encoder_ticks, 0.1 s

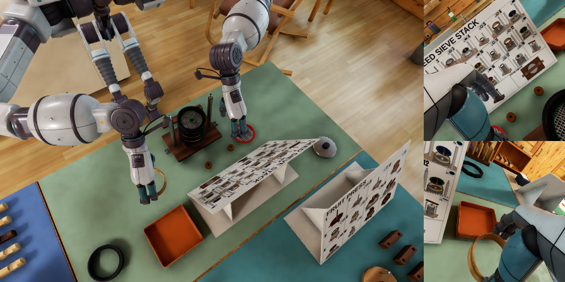R joints 123 40 -84 102 51 -92 84, 841 -145 138, 0 0 -100, 91 -40 1, 92, tips 21 2 153, 34 115 154, 9 116 154. L joints 136 55 -98 112 65 -68 60, 784 205 153, -1 0 -100, -100 6 1, 80, tips 21 -10 153, 33 -109 155, 9 -112 154. Torso joints 292. Base. Camera 1147 -133 937, -37 27 -89, 51 86 5
3444,2498,1097,3208,2634,1006,3002,92,21,2,153,34,115,154,9,116,154,3590,2669,936,3318,2783,1276,2731,80,21,-10,153,33,-109,155,9,-112,154,292,0,0,2048

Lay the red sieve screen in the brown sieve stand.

3460,2463,1106,3218,2657,989,2992,77,22,19,154,33,106,155,9,109,154,3560,2725,922,3318,2770,1345,2670,61,21,-21,153,33,-98,155,9,-101,154,293,0,0,2048
